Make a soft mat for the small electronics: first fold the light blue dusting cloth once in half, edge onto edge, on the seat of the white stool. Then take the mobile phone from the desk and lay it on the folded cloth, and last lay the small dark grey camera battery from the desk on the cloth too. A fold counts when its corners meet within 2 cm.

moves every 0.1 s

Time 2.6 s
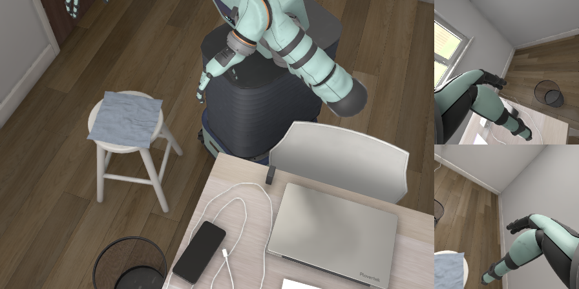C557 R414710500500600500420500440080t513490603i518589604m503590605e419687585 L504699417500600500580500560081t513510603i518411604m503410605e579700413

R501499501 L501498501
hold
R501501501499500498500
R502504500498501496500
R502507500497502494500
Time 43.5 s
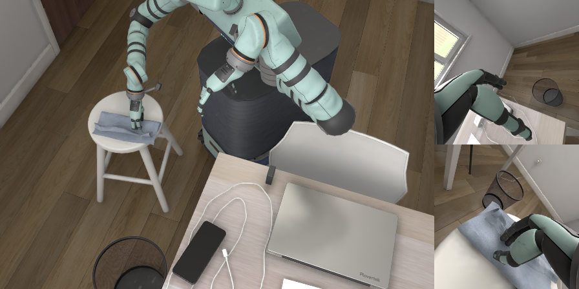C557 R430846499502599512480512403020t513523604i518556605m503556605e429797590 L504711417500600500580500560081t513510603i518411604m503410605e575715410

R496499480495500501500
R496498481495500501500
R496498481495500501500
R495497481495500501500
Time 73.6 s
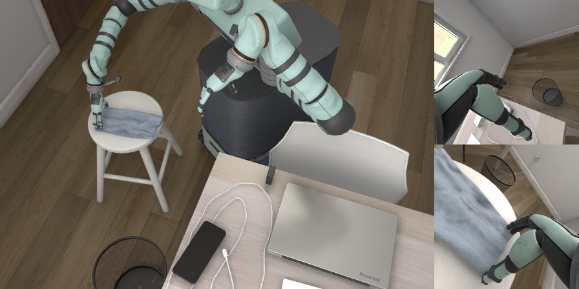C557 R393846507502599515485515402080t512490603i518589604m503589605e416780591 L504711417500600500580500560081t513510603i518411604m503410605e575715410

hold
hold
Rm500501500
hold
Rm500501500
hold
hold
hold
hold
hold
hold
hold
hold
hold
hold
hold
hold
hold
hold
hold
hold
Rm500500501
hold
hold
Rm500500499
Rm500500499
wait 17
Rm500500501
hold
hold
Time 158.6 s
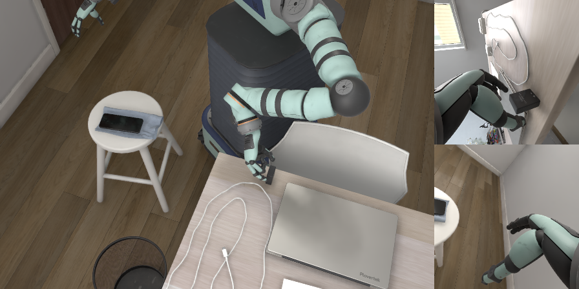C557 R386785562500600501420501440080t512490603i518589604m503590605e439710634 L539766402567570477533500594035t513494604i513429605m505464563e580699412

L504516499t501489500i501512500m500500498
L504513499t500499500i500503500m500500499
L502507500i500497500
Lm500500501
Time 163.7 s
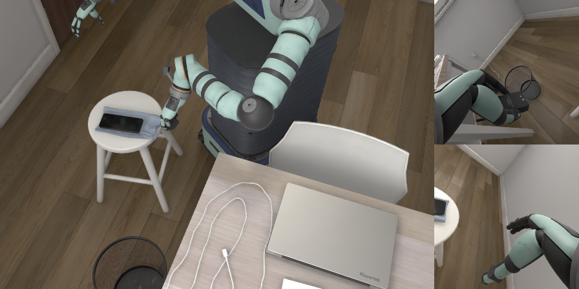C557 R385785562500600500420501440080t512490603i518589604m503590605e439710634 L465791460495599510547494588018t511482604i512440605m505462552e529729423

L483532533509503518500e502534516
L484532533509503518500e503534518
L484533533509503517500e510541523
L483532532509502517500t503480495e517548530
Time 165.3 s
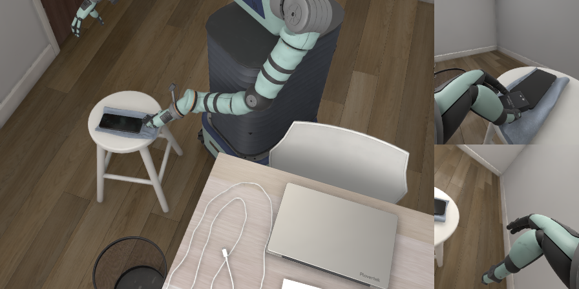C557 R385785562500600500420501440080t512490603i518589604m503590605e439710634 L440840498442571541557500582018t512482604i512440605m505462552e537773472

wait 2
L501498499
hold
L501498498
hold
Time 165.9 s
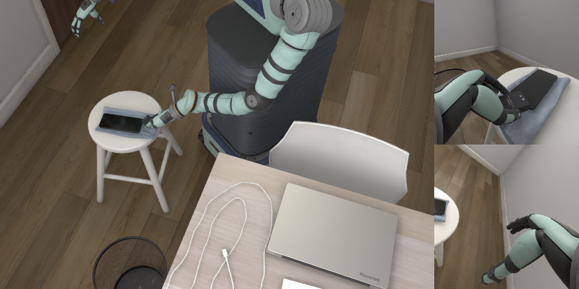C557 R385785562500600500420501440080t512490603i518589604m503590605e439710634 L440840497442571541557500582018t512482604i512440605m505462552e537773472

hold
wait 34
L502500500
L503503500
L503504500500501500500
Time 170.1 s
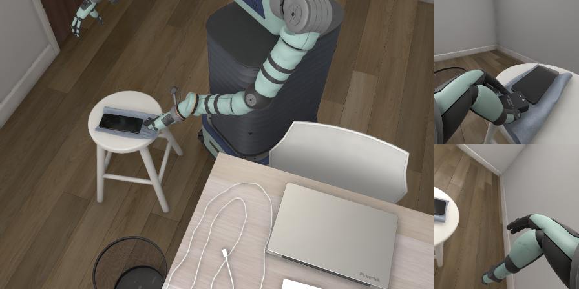C557 R385785562500600500420501440080t512490603i518589604m503590605e439710634 L441844497442571541558500581018t511482604i512440605m505462552e537773474

L501504500e499501508
L501503500e499501509
L501503500e498500507
L501504500e496499506
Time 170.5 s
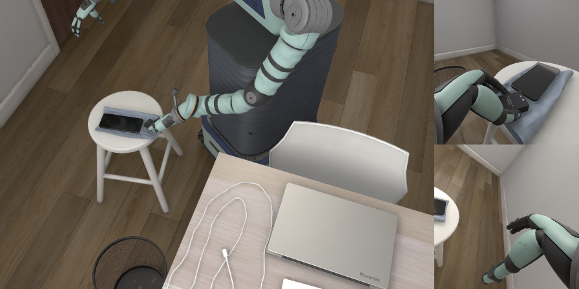C557 R385785562500600500420501440080t512490603i518589604m503590605e439710634 L441846497442571541558500581018t511482604i512440605m505462552e536773477

L501504500e495498505
L501503500
L501498500
hold
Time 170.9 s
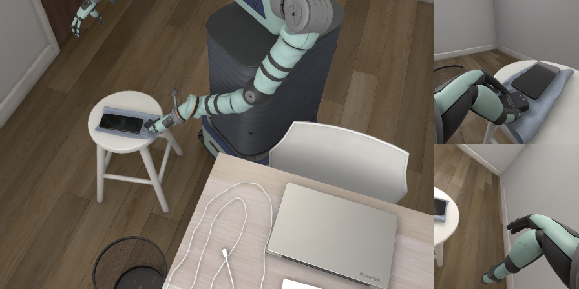C557 R386785562500600500420501440080t512490603i518589604m503590605e439710634 L441847498442571541558500581018t512482604i512441605m505462552e535773478

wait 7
Lt501488497i502512497
L501498499t500498500i500502500
Lt500501500i500499500
L501498500t500501500i500499500
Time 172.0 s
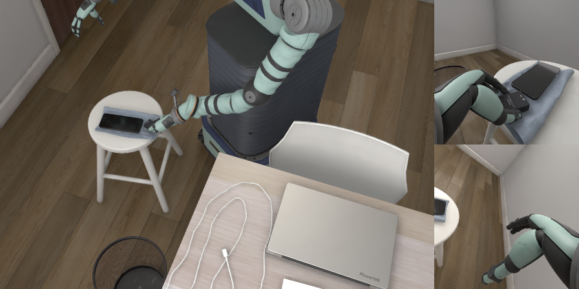C557 R385785562500600500420501440080t512490603i518589604m503590605e439710634 L441847497443571541558500581021t512484604i512439605m505462552e536773478

Lt500502500i500498500
Lt500502500i500498500
Lt500507500i500493500m500501503
Lm500500505
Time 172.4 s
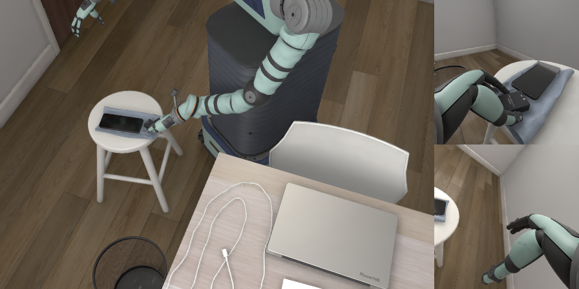C557 R385785562500600500420501440080t512490603i518589604m503590605e439710634 L441847497443571541558500581028t512488604i512434605m505463554e536773478

Lm500500505
Li500498500m500500505
Lm500500505
hold
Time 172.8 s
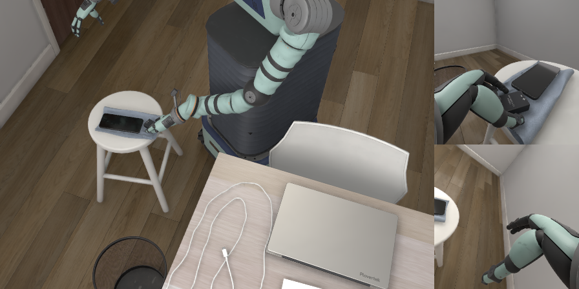C557 R385785562500600500420501440080t512490603i518589604m503590605e439710634 L441847497442571541558500581032t512491604i512431605m505463561e536773478

Lm500500502
L501497500
L501495500
L501492500
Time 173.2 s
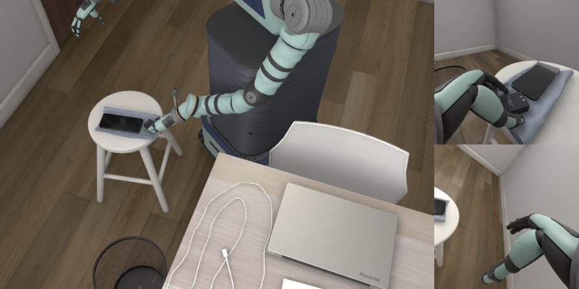C557 R385785562500600500420501440080t512490603i518589604m503590605e439710634 L441846497443571541558500581032t512491604i512431605m505463562e536773477

L501487500
L501478499
L500469496
L498463492e509499477
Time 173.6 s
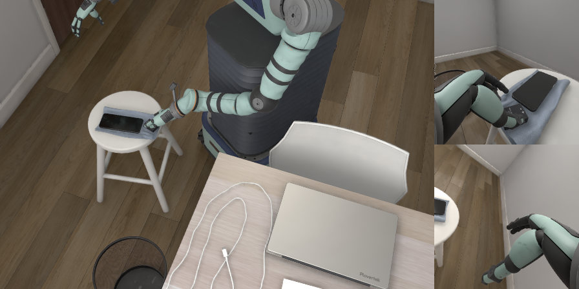C557 R385785562500600500420501440080t512490603i518589604m503590605e439710634 L441835496443571541558500582032t512491604i512431605m505463562e541774472

L498461487e506496474
L497460484e504494474
L496463483e502493477
L497472487e500494483
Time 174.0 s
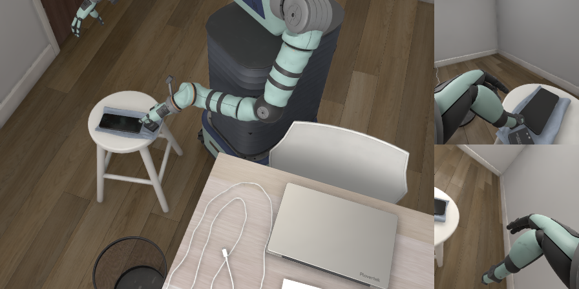C557 R385785562500600500420501440080t512490603i518589604m503590605e439710634 L440820489443571541558500581032t512491604i512431605m505463562e544772461

L498482492
L500491496
L501496499
hold
hold
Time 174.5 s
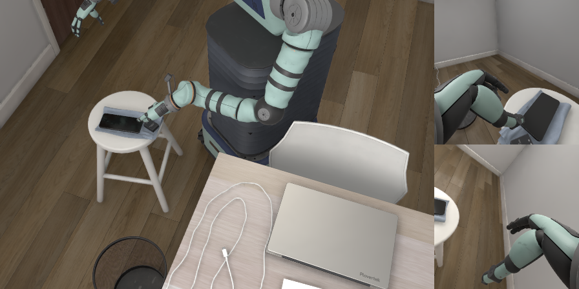C557 R385785562500600500420501440080t512490603i518589604m503590605e439710634 L439817488442571541558500581032t512491604i512431605m505463562e544771458

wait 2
L500499500
hold
L501499500
hold
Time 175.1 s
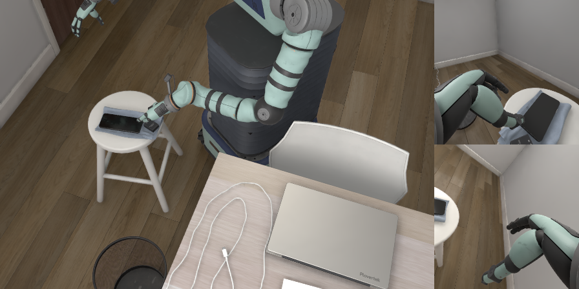C557 R385785562500600500420501440080t512490603i518589604m503590605e439710634 L439817488442571541558500581032t512491604i512431605m505463562e544771458

hold
hold
hold
hold
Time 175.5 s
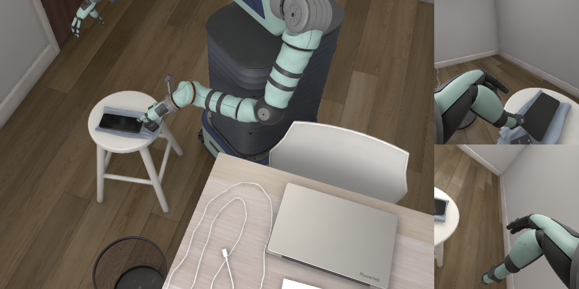C557 R385785562500600500420501440080t512490603i518589604m503590605e439710634 L439817488442571541558500581032t512491604i512431605m505463562e544771458

hold
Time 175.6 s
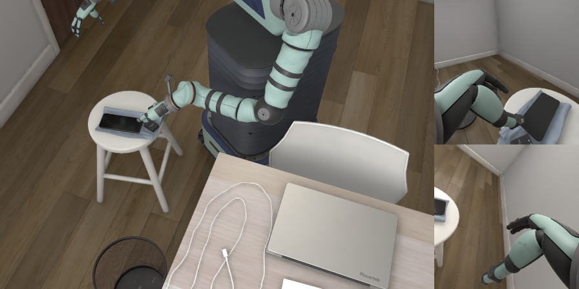C557 R385785562500600500420501440080t512490603i518589604m503590605e439710634 L439817488442571541558500581032t512491604i512431605m505463562e544771458

hold
hold
hold
hold
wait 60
done
